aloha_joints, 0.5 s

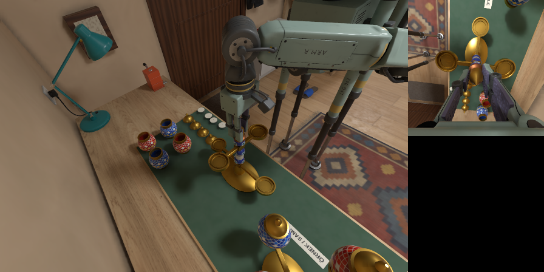R joints -67 115 72 104 61 100 -139, 659 65 264, 0 0 -100, 100 9 0, 26. Torso joints 612. Base. Camera 926 312 664, -34 -57 -75, -76 63 -14
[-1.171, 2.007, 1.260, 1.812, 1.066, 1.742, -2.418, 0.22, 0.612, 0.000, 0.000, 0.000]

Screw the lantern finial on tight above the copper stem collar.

[-1.133, 1.890, 1.178, 1.818, 1.149, 1.844, -1.454, 0.17, 0.613, 0.000, 0.000, 0.000]
